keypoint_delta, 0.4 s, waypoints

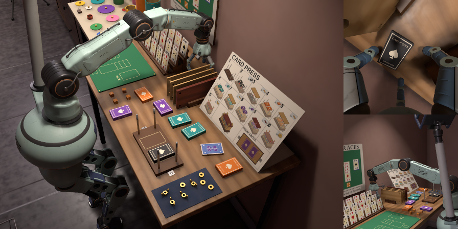R 151 1038 1382, 3 100 -4, -69 5 73, 106, tips 0 -61 147, 53 30 147, -53 30 146. Base. Camera 1079, 0 71 71, 100 0 0

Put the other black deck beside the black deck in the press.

R502522499504501497497501503t500500500i500500500m500500500 B500500500
